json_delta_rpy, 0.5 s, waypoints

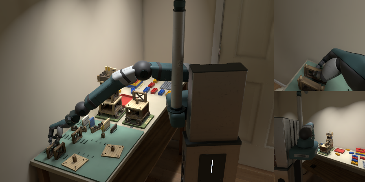R -78 798 70, -47 26 -84, 46 89 2, 1, tips 15 35 124, 16 57 125, 6 44 72. Base. Camera -1268 367 931, 90 0 -44, -2 -100 -3

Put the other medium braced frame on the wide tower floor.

{"arm": {"position": {"x": 12.4, "y": -17.7, "z": 61.8}, "rotation": {"roll": -0.1, "pitch": -0.3, "yaw": -0.4}, "grip": 0.00, "thumb": {"thumb_x": 1.1, "thumb_y": 9.2, "thumb_z": -2.9}, "index": {"index_x": 1.5, "index_y": -8.4, "index_z": -3.0}, "middle": {"middle_x": 0.0, "middle_y": 0.1, "middle_z": -5.1}}}
